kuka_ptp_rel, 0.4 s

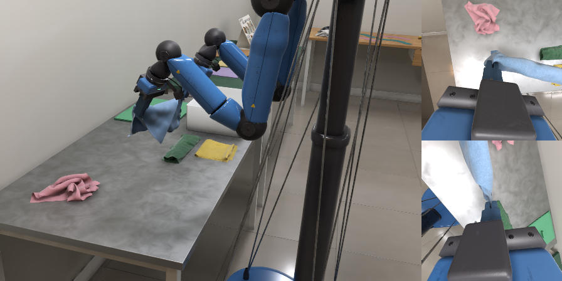R joints -32 -3 136 -3 -105 -45, 409 -25 1134, 42 20 -88, 89 -29 36, 2. L joints 3 -1 134 5 -105 -15, 472 219 1135, 47 -6 -88, -24 -97 -6, 2. Torso joints 842. Base. Camera -127 1472 1612, 26 -89 -38, -96 -29 4

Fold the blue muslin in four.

R: PTP_REL {A1 1.00, A2 1.30, A3 -1.56, A4 0.50, A5 0.24, A6 -0.73}
R: GRIP(5.6)
L: PTP_REL {A1 0.17, A2 1.48, A3 -1.85, A4 0.32, A5 0.25, A6 -0.51}
L: GRIP(0.0)
